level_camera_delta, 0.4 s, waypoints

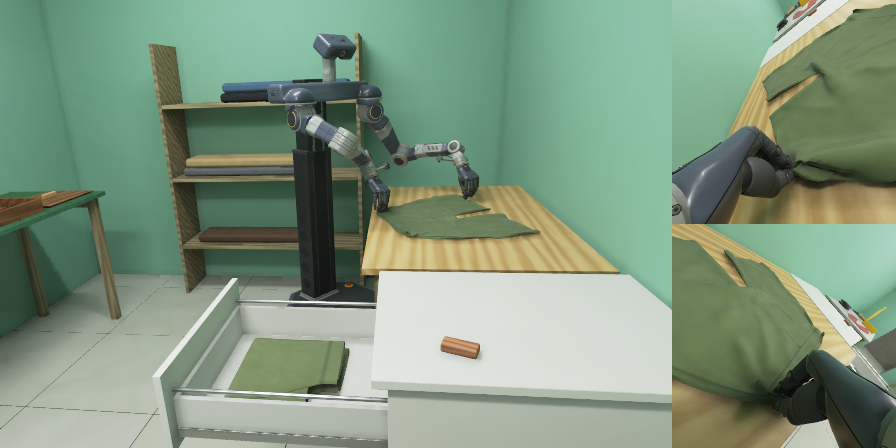R 183 525 1850, 4 100 -7, 48 -8 -88, 0, tips 16 37 125, 22 50 126, 4 52 126, -12 47 122, -28 49 110. L 573 518 1995, 2 100 -8, -26 8 96, 0, tips 15 -43 124, 23 -53 127, 5 -44 122, -13 -47 122, -27 -49 110. Base. Camera 747, -1 30 95, 100 4 0

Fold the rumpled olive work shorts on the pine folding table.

R499480498497502497500t504534483i497480490m501489494r500500500l500500500 L503463501501500501500t504472485i496522490m500503498r500500500l500500500 B500500500
